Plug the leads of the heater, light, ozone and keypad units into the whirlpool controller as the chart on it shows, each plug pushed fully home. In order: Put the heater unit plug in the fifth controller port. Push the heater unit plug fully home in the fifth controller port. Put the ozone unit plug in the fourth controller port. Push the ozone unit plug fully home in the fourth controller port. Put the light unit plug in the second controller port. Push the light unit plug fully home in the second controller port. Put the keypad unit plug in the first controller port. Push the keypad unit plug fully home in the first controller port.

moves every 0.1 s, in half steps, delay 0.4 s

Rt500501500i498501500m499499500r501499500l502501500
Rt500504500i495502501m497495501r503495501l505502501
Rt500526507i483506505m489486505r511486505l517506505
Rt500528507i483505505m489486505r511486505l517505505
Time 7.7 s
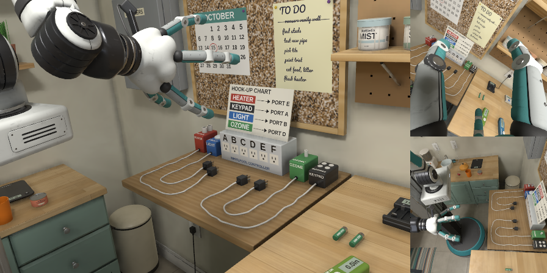C518 R491523416559529575564540434158t500410647i585472647m553573647r447573647l415472647e406427414

Rt500528505i483505504m489486504r511486504l517505504
Rt500523501i483505502m490485502r510485502l517505502
Rt500517499i483506501m490485501r510485501l517506501
Rt500513498i483506500m490485500r510485500l516506500
Rt500510497i483506499m489486499r511486499l513504499
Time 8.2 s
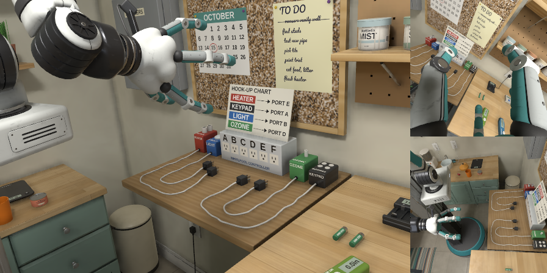C518 R491523416559529575564540434126t500435653i570477651m543560651r457560651l430477651e406427414

Rt500511496i483505498m489486498r511486498l510503499
Rt500511495i483505497m490486497r510486497l508502498
Ri484505496m491487497r509487497l506502498
Ri484505495m492488497r508488497l505502498
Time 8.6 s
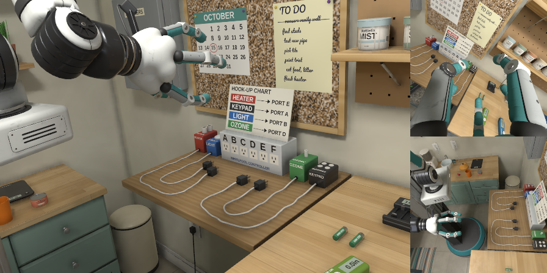C518 R491523416559529575564540434088t500455653i553483652m533545652r467545652l447483652e406427414

R501500502i490503496m495493498r505493498
R500502511499498504500i492503497m496495499r504495499l502501499
R500506523499492509500i492503497m496495499r504495499l502501499
R499514545495486517500i492503496m496495499r504495499l502501499
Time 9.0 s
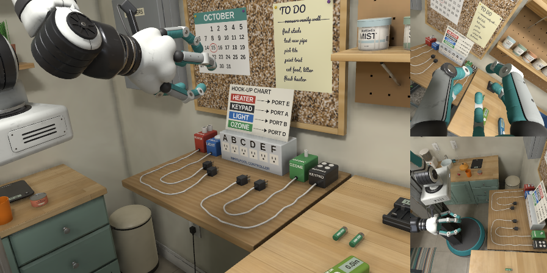C518 R491523416559529575564540434051t500468647i532489650m520528650r480528650l458486650e406427414

R500522568492480526500i492503496l502501499
R497526584488476534500i492503496l502500499
R493530589483474538500i492502496l502500499
R488530589479474537500i493502496l502500499
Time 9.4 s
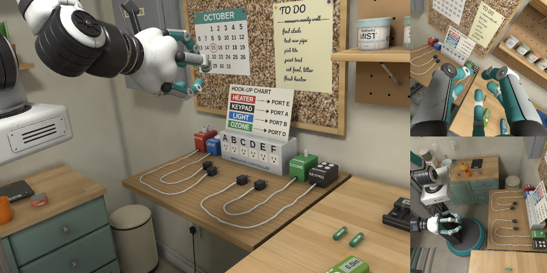C518 R491524420555532577564543437036t500469647i519494645m514519648r486519648l462488649e406427416

R488526582475478532500i493502495
R488524576474480528500i493502495
R487520572472482524500i493502495
R488518570469484519500i493502495
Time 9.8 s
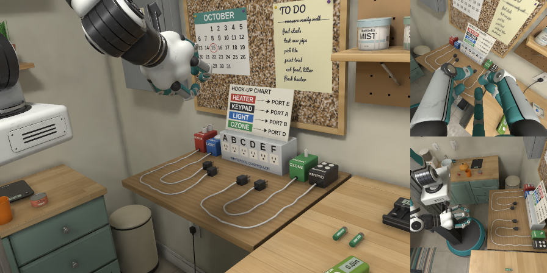C518 R490530436533549581563552443032t500469647i511497640m512516647r488516647l464488648e408426420

R492514568467486514500i494502495
R496510567469490509500i494502494
R498506566470492506500i494502494
R498502566470492500500i494502494
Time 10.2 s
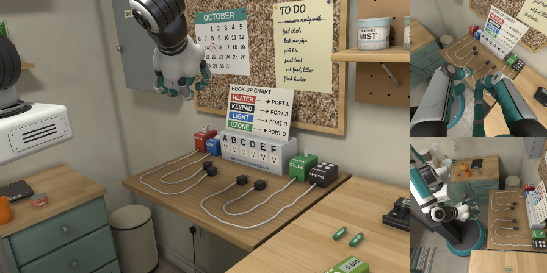C518 R487536453507569572560555442031t500469647i503499635m512516647r488516647l465488647e409426427

R499498570471492495500i494502494
R502492573474494492500i495502494
R504486577477496489500i495502494
R500480580481496483500i495502493
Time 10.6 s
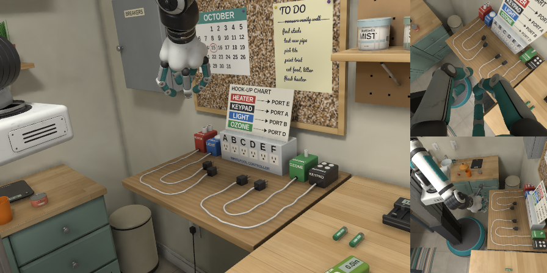C518 R486540467496584554561545435031t500469647i495501628m512516647r488516647l465488647e407425433

R498476585485496480500i495502493
R494472593488496479500i495501493
R492466600494496477500i496501493
R487464598498496477500i496501493
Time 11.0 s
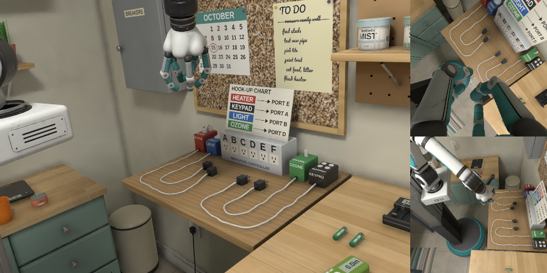C518 R487539483498594535566527430031t500469647i489504621m512516647r488516647l465488647e405425439

R483462593501496478500i496501493
R484468575502498482500i497501493
R486476551504498488500i498501494
R490486527504498494500
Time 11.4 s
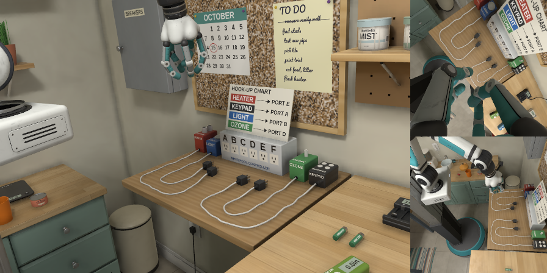C518 R486533504513596525572509431031t500469647i483505613m512516647r488516647l465488647e401424442

Ri499500496
hold
Ri500500497
Ri500500497
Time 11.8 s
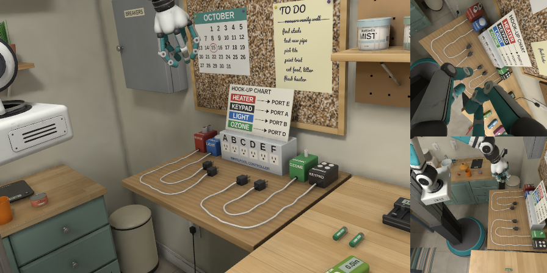C518 R483526521525593526573500432031t500469647i480506605m512516647r488516647l465488647e398424444

Ri500500497
Ri500500497
Ri500500497
hold
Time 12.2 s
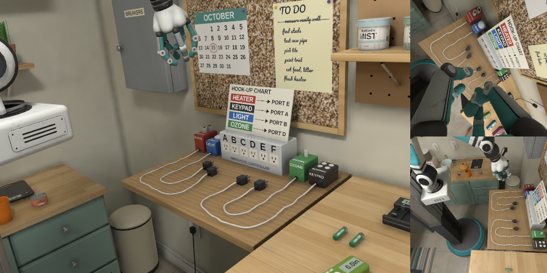C518 R483526522525593527574500433031t500469647i479507601m512516647r488516647l465488647e398424444

Ri501500498
Ri501500498
R501496496i501500498
Ri500500498
Ri500500498
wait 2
Rl504501501
hold
